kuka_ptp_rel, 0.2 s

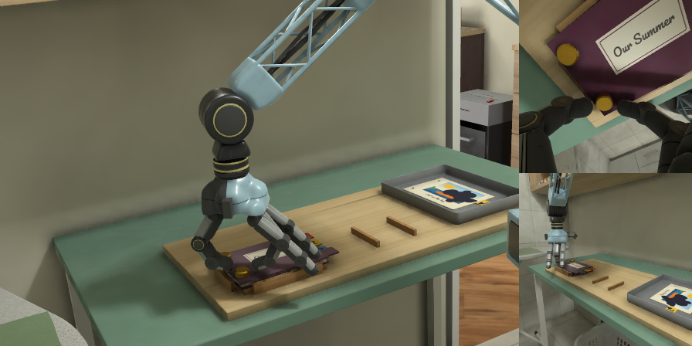R joints -34 49 45 98 -43 52 -158, 356 626 58, 0 -1 -100, -26 -97 1, 31, tips 0 -29 157, 30 125 157, 0 26 160, -30 125 156. Torso joints 475. Camera -702 654 574, 95 -6 -31, -10 -99 -9

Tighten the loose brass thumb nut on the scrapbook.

PTP_REL {A1 -0.19, A2 -0.05, A3 -0.18, A4 0.00, A5 -0.17, A6 -0.01, A7 0.00}
GRIP(31.6)
